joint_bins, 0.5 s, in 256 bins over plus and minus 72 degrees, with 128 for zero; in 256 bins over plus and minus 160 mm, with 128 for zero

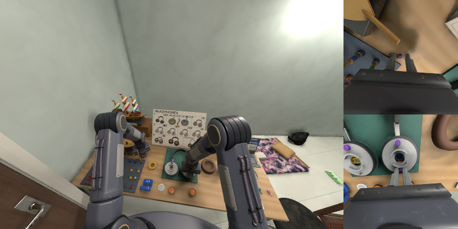R joints -33 57 -18 111 -10 21 32, 397 -59 47, 0 0 -100, -1 -100 0, 11. L joints 3 57 -16 90 -11 31 29, 506 280 16, 0 -1 -100, 52 -85 0, 26. Torso joints 584. Base. Camera 57 11 810, 77 9 -63, 12 -99 0

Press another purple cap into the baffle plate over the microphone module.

128 129 128 127 128 128 128 0 128 128 128 127 128 128 128 60 127 128 128 128
